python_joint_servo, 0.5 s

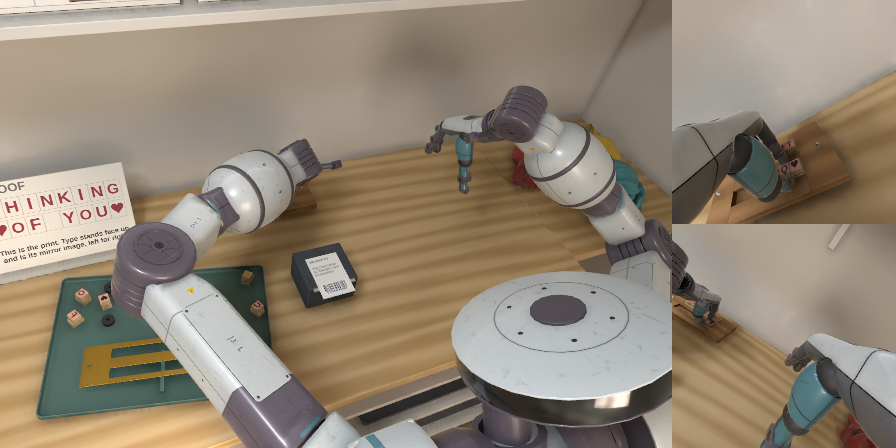R joints 107 55 -40 117 -116 101 -135, 720 -282 246, 0 0 -100, 100 0 0, 119, tips 21 -14 152, 30 130 154, 6 130 155. L joints 135 27 -106 86 60 -63 76, 930 46 46, 5 0 -100, -99 -9 -5, 4, tips 22 -41 152, 24 -75 155, 9 -56 78. Torso joints 277. Base. Camera -13 418 1018, 60 -35 -72, -39 -91 12
right.servo_j([1.869, 0.965, -0.706, 2.036, -2.027, 1.766, -2.349])
right.gripper.move(0.119)
right.move_thumb(0.021, -0.014, 0.152)
right.move_index(0.030, 0.130, 0.154)
right.move_middle(0.006, 0.130, 0.155)
left.servo_j([2.364, 0.478, -1.854, 1.507, 1.049, -1.106, 1.319])
left.gripper.move(0.004)
left.move_thumb(0.022, -0.041, 0.152)
left.move_index(0.024, -0.075, 0.155)
left.move_middle(0.009, -0.056, 0.078)
torso.move(0.277)
base.move(0.000, 0.000, 0.000)

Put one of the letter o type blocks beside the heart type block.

left.servo_j([2.368, 0.480, -1.850, 1.512, 1.052, -1.111, 1.317])
left.gripper.move(0.008)
left.move_thumb(0.021, -0.038, 0.153)
left.move_index(0.023, -0.079, 0.155)
